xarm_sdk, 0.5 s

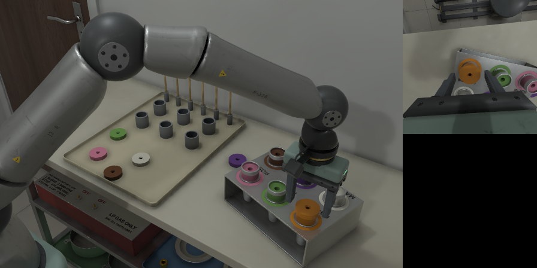R 469 -432 128, 0 0 -100, 0 100 0, 66. Base. Camera -154 -628 735, 66 49 -57, 58 -81 -2
arm.set_servo_cartesian([469.3, -431.8, 127.7, -179.8, -0.2, -180.0])
arm.set_gripper_position(511)
base.move(0.0, 0.0, 0.0)

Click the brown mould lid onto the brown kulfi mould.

arm.set_servo_cartesian([461.7, -366.2, 173.1, -179.8, -0.3, -180.0])
base.move(0.0, 0.1, 0.0)
